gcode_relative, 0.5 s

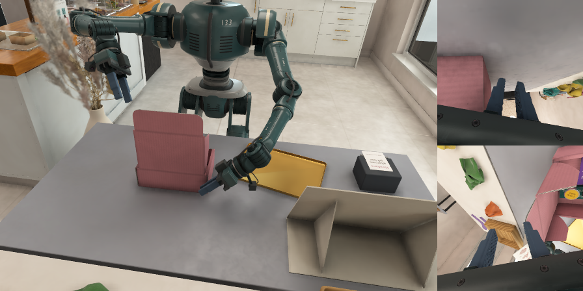R 605 -163 339, 55 44 -72, -82 10 -57, 44. L 634 78 53, 20 -76 -62, 96 3 27, 18. Base. Camera 1355 222 720, -82 -12 -56, -16 99 3

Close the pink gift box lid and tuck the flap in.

T1 G91 G1 X7.6 Y81.7 Z21.8 A-9.7 B-17.1 C-6.5 S53.0
T2 G91 G1 X-0.2 Y-1.5 Z-2.5
